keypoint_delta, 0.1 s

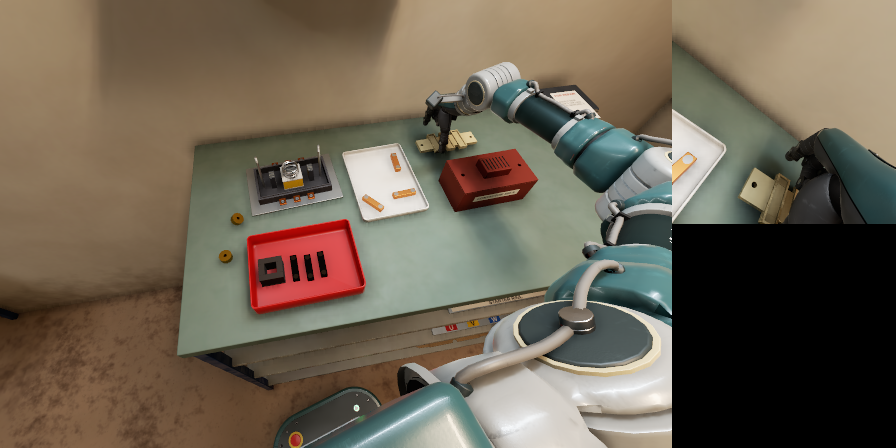R 248 548 622, -1 100 -1, -23 1 97, 62, tips 15 -6 124, 15 98 126, 7 44 74, -10 40 66, -21 39 59. Base. Head -24 57. Camera 605, 0 84 54, 100 0 0

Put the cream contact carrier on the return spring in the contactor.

R538509513501501495499501504t500500500i500502500m500500500r500500499l500500500 B500500500
